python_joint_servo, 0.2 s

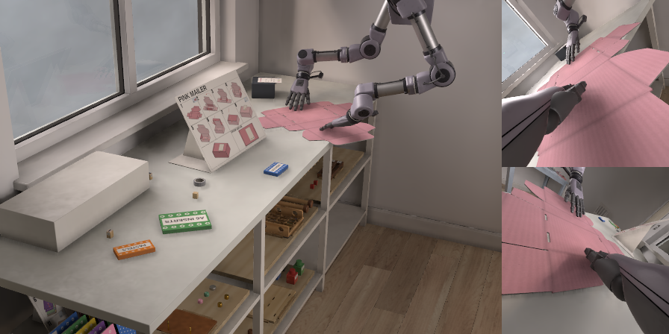R joints 12 4 71 46 -82 -93, 439 -182 759, 3 8 -100, 7 99 8, 29, tips 56 104 74, 30 142 98, 5 155 100, -20 144 98, -44 120 88. L joints -36 3 112 39 -50 -62, 222 196 760, 6 -4 -100, -70 71 -7, 31, tips 56 -103 74, 30 -143 97, 5 -156 99, -20 -144 98, -45 -123 84. Torso joints 640. Base. Camera 126 2822 1793, 17 -90 -41, -98 -18 1
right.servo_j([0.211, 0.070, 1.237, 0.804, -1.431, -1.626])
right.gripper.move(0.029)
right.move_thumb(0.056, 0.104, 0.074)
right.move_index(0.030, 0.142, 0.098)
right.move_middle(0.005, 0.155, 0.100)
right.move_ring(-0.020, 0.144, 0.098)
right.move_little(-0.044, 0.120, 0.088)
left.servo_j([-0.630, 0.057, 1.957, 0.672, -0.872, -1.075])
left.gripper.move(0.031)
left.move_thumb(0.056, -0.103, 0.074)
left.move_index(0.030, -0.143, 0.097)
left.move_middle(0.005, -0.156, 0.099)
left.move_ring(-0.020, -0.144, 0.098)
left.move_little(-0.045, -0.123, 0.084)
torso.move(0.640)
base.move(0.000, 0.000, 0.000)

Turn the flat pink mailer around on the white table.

right.servo_j([0.303, -0.008, 1.105, 0.644, -1.425, -1.644])
right.gripper.move(0.014)
right.move_index(0.029, 0.138, 0.102)
right.move_middle(0.005, 0.139, 0.116)
right.move_ring(-0.020, 0.142, 0.101)
right.move_little(-0.044, 0.122, 0.086)
left.servo_j([-0.679, -0.015, 1.964, 0.564, -0.875, -1.048])
left.gripper.move(0.016)
left.move_index(0.029, -0.139, 0.102)
left.move_middle(0.005, -0.139, 0.115)
left.move_ring(-0.019, -0.139, 0.104)
left.move_little(-0.044, -0.124, 0.084)
torso.move(0.639)
